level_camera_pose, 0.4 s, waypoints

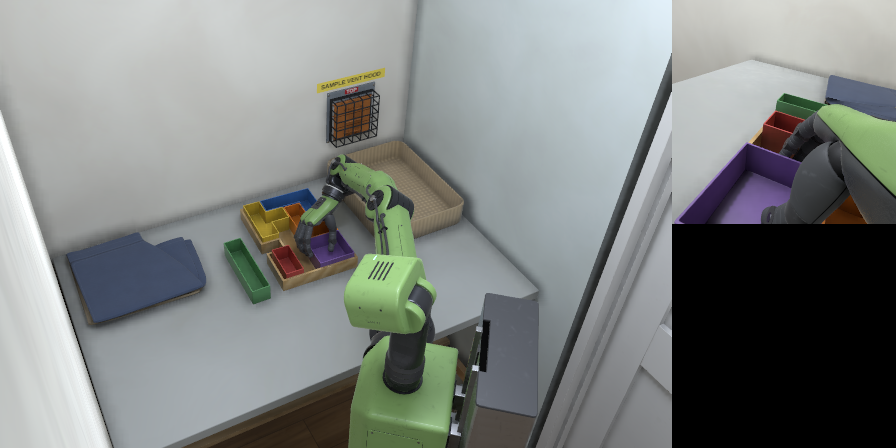R -11 1264 1361, 8 89 -44, -85 -17 -50, 50, tips 15 15 124, 21 80 125, 4 79 125, -13 80 122. Base. Camera 1305, 2 65 76, 100 -2 0
R497816590508589456415483450050t500500500i500500500m500500500r500500500 B500500500

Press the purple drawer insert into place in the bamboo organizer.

R498816591508589456415483450050t500499500
